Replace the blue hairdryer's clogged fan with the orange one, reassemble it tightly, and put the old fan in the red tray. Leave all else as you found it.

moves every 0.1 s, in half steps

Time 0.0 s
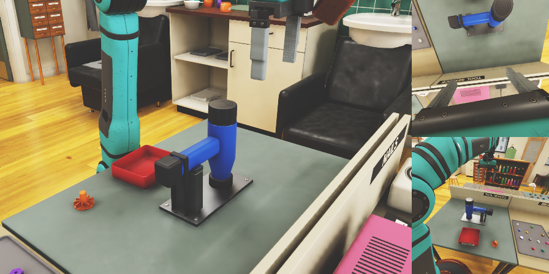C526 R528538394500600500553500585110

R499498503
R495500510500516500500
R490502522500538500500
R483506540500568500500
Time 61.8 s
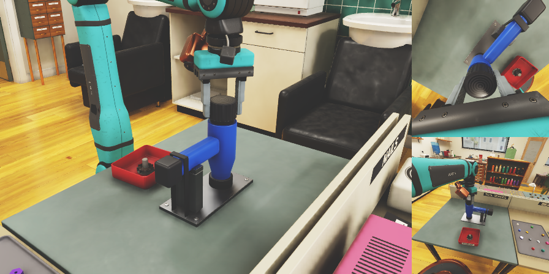C526 R510573435500600500403500474058

R499506502501632498500
R498504500500632500500
R498504500500632500500
R498504501500634500500
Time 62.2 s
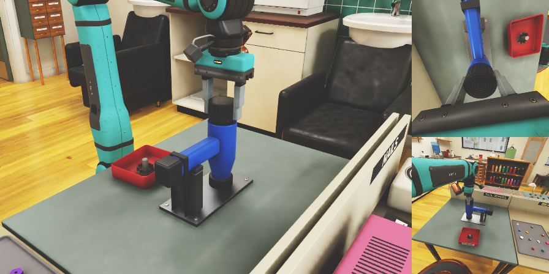C526 R510574435500600500421500562058

R498504501499634498500
R497504500499634499500
R497504501500634500500
R497504501500634500500
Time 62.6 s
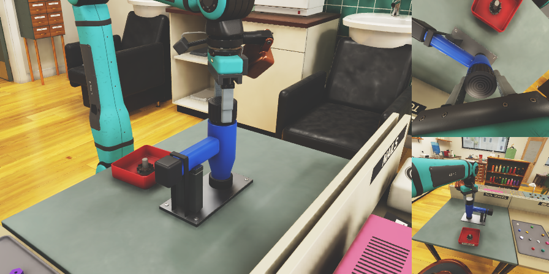C526 R510574435500600500493500600058

R498504500500634500500
R496504500500634500500
R496504501500634500500
R496504502500634500500
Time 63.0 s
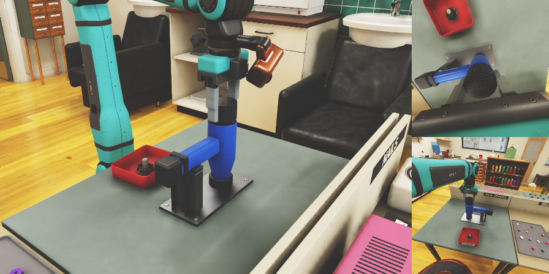C526 R510574435500600500569500572058

R496504501500632500500
R496504502500632500500
R496504503500634500500
R498504501500634500500
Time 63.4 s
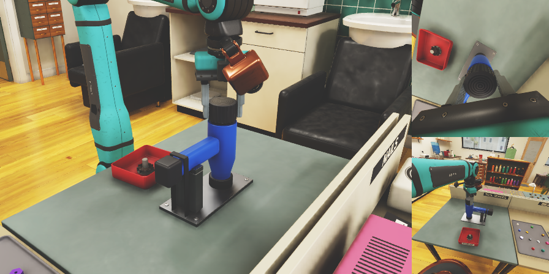C526 R510574435500600500600500498058

R496504502500634500500
R496504502500634500500
R497504503500634500500
R497504502500634500500
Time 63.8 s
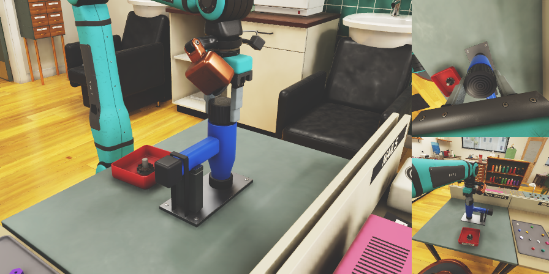C526 R510574435500600500573500431058

R497504503500634500500
R498504503500634500500
R499504502500632500500
R498504502500632500500
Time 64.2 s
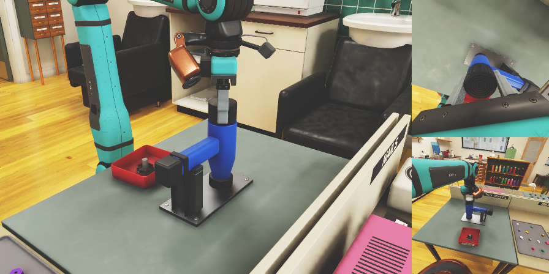C526 R510574435500600500488500401058

R498504502500626500511
R498500502500588500500
R498496501500536500500
R498492501500466500500
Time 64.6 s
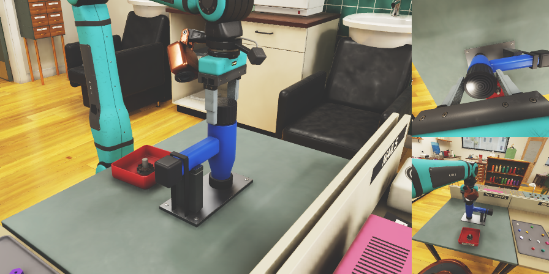C526 R510574435500600500445500416069

R498496501500412500500
R498498501500378500500
R498498501500368500500
R498498502500366500500
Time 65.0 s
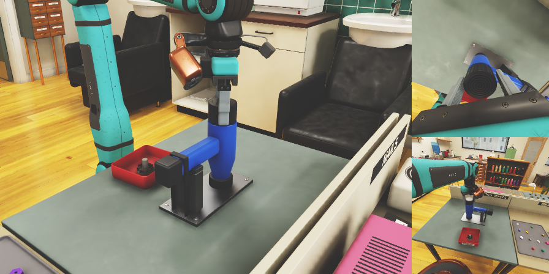C526 R510574435500600500504500400069

R500498502500366500500
R500498502500366500500
R499498502500366500500
R499498502500366500500
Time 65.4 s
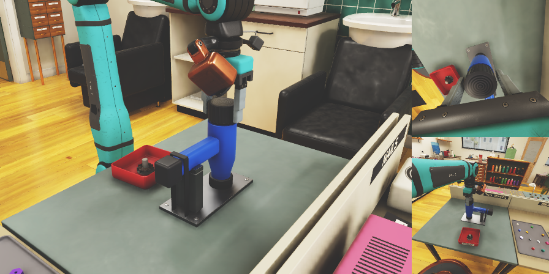C526 R510574435500600500583500444069

R498498501499366498500
R498498501499366498500
R498496501500366500500
R498496502500366500500
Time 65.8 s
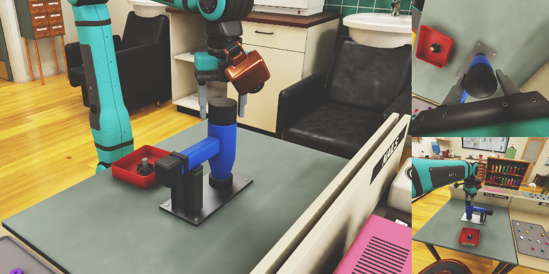C526 R510574435500600500597500524069

R500498502500366500500
R497498501500368500500
R497498501500368500500
R499498501500366500500
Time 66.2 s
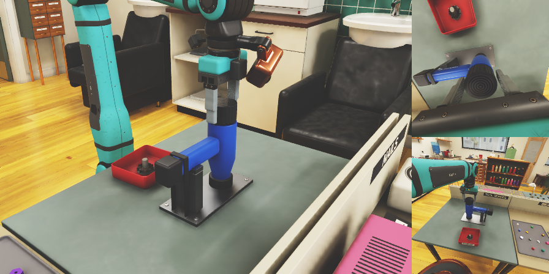C526 R510574435500600499548501588069

R498498501502374499460
R499498503502412499460
R498498500500456500460
R498498502500488500490
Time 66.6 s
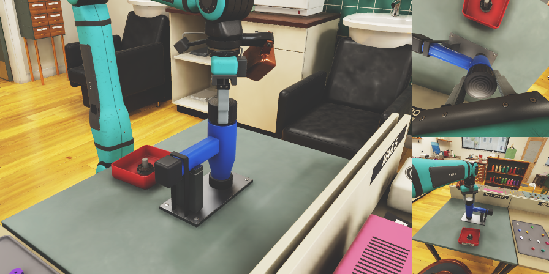C526 R510574435500600499500501600058

R498498502500506500490
R498498502500548500490
R498500502500592500500
R498500502500622500500
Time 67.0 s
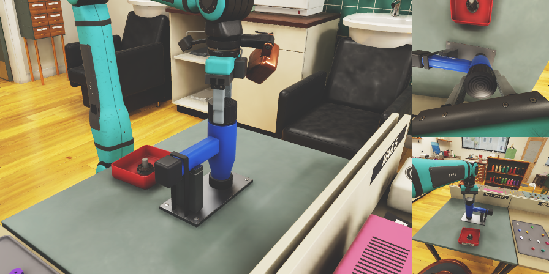C526 R510574435500600500534500594058

R498500500500630500500
R498500501500632500500
R498500501500634500500
R499500502500634500500
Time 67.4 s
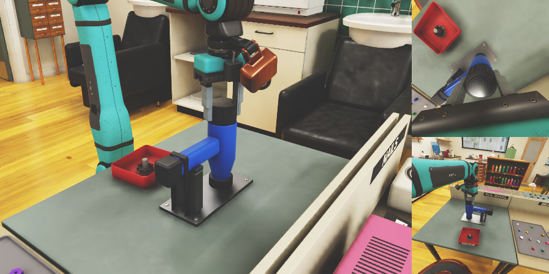C526 R510574435500600500592500538058

R497500501500634500500
R498500499500634500500
R498500500500634500500
R498500500500634500500
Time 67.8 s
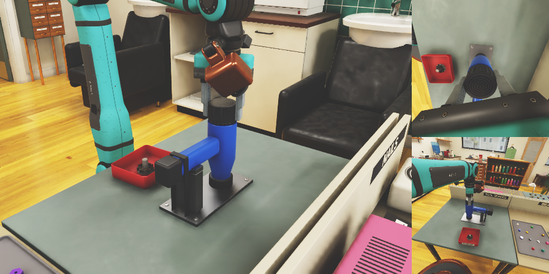C526 R510574435500600500594500467058

R498500501500634500500
R497500499500634500500
R497500500500634500500
R497500500498634499500
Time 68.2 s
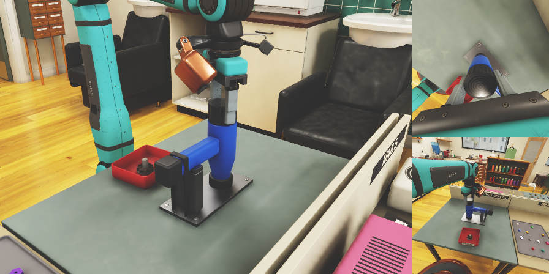C526 R510575435500600500539500408058

R497500501498634499500
R496500501500634500500
R496500502500626500500
R496500501500588500500
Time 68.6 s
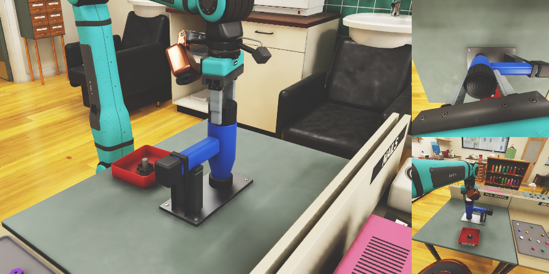C526 R510575435500600500451500413058

hold
hold
hold
hold
R497498502498500501511
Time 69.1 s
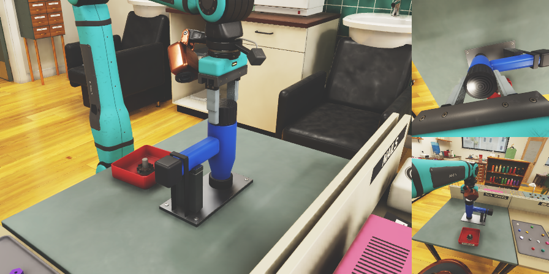C526 R510575435500600500442500418058

hold
R497496502
hold
R498496501500474500500
